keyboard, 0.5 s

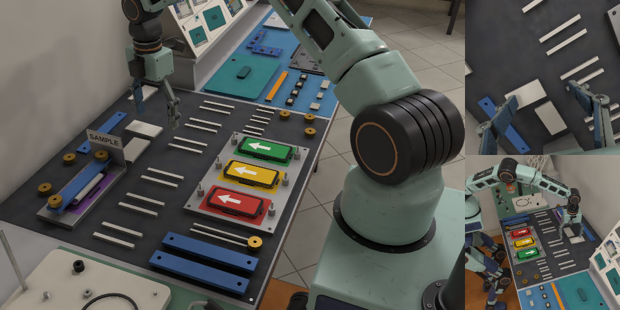R -189 640 971, 0 100 -1, 80 -1 -60, 102. Base. Camera 1477, 0 62 79, 100 0 0

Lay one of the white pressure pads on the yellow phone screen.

> a34 f11 w10 q10
